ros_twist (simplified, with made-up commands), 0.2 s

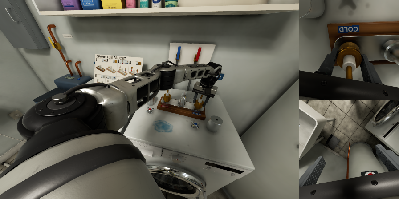R 358 -310 420, 0 0 -100, 0 100 0, 110. L 614 279 84, 0 0 -100, -33 94 0, 49. Base. Head 55 38. Camera 90 70 475, 46 64 -61, 82 -58 0

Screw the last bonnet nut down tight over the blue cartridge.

right_twist: {linear: {x: 0.000, y: 0.000, z: 0.000}, angular: {x: 0.00, y: 0.00, z: 0.00}}
right_gripper: {position: 0.110}
left_twist: {linear: {x: 0.001, y: -0.001, z: -0.002}, angular: {x: 0.00, y: 0.00, z: 0.00}}
left_gripper: {position: 0.063}
cmd_vel: {linear: {x: 0.000, y: 0.000}, angular: {z: 0.00}}
head: {pan: 0.00, tilt: 0.00}
